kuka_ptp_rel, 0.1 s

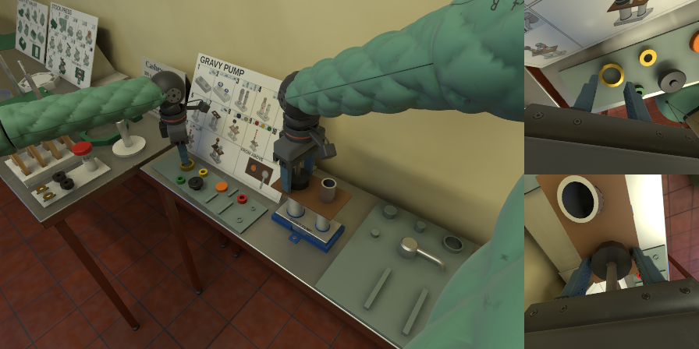R joints -50 144 29 94 124 -58 158, 839 -346 142, 0 0 -100, -80 60 0, 64. L joints 86 13 -90 60 87 -87 -19, 986 -6 58, 0 0 -100, -91 -42 0, 40. Torso joints 588. Base. Camera 310 -368 637, 72 14 -68, 16 -99 -3

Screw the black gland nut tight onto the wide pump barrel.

R: PTP_REL {A1 -0.24, A2 -0.42, A3 0.50, A4 -0.07, A5 -0.44, A6 -0.36, A7 -2.71}
R: GRIP(68.6)
L: PTP_REL {A1 0.01, A2 -0.07, A3 -0.01, A4 -0.06, A5 -0.01, A6 -0.02, A7 0.00}
